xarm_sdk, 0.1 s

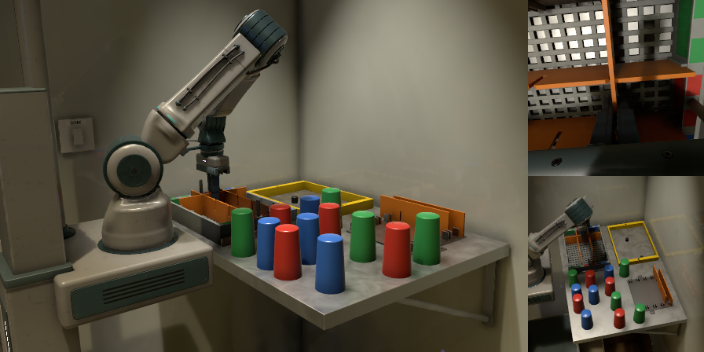R 373 244 55, 0 0 -100, -1 100 0, 3. Base. Camera -288 -1002 413, 54 81 -21, 83 -56 -3
arm.set_servo_cartesian([372.9, 244.0, 54.7, -179.9, 0.1, -179.6])
arm.set_gripper_position(22)
base.move(0.0, 0.0, 0.0)

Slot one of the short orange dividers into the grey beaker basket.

arm.set_servo_cartesian([372.9, 244.1, 54.7, -179.9, 0.0, -179.6])
arm.set_gripper_position(115)
base.move(0.1, 0.0, 0.0)
